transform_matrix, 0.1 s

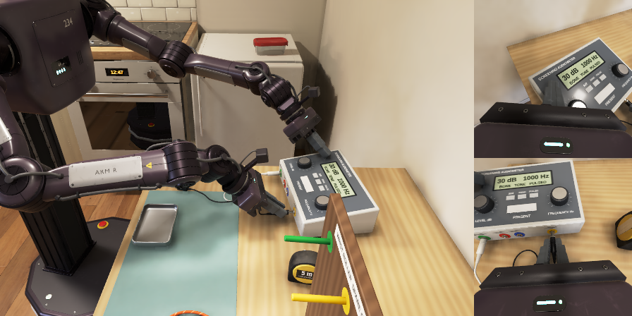R 728 -165 34, 71 22 -67, 30 -95 1, 11. L 826 30 84, 72 -29 -63, -38 -93 0, 0. Camera 754 -766 581, -17 81 -56, 98 21 0
right matrix: 0.636 0.300 0.712 0.728 0.205 -0.954 0.218 -0.165 0.744 0.007 -0.668 0.034; gripper: 0.011
left matrix: 0.584 -0.378 0.718 0.826 -0.243 -0.926 -0.290 0.030 0.774 -0.005 -0.633 0.084; gripper: 0.000

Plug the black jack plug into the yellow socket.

right matrix: 0.627 0.296 0.720 0.741 0.199 -0.955 0.219 -0.162 0.753 0.006 -0.658 0.033; gripper: 0.000
left matrix: 0.596 -0.378 0.708 0.825 -0.244 -0.926 -0.289 0.029 0.765 -0.001 -0.644 0.077
